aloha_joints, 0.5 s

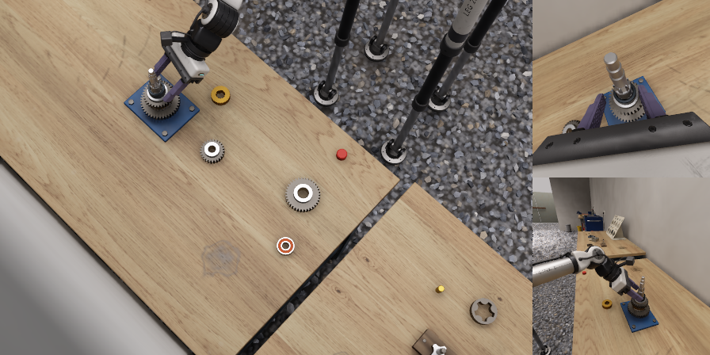R joints 89 80 -97 120 40 -58 -123, 765 -240 118, 71 -19 -68, -25 -97 0, 58. Torso joints 670. Base. Camera 1119 390 1528, -24 -20 -95, -69 72 2
[1.560, 1.395, -1.692, 2.087, 0.690, -1.014, -2.146, 0.52, 0.670, 0.000, 0.000, 0.000]

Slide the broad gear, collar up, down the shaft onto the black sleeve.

[1.490, 1.408, -1.666, 2.317, 0.652, -1.221, -1.987, 0.74, 0.670, 0.000, 0.000, 0.000]
